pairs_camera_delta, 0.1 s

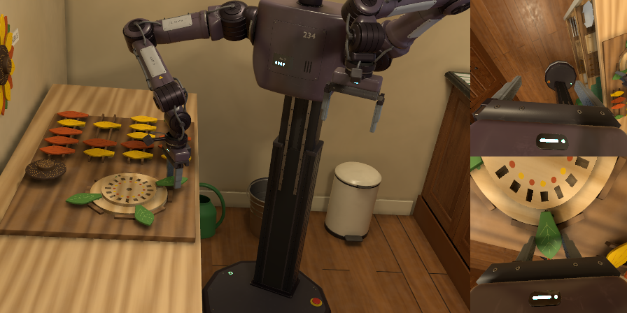R -190 71 1823, -10 88 47, -44 -46 77, 52. L 276 -87 1428, -10 88 46, -92 -25 29, 110. Base. Camera 980, 10 -88 -46

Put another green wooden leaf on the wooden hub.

R: position x=+0 y=+5 z=+2 rotation rx=+0.0 ry=-0.2 rz=-0.1 grip=-11 | L: position x=+0 y=+0 z=+0 | base forward=+0 left=+0 turn_left=+0.0
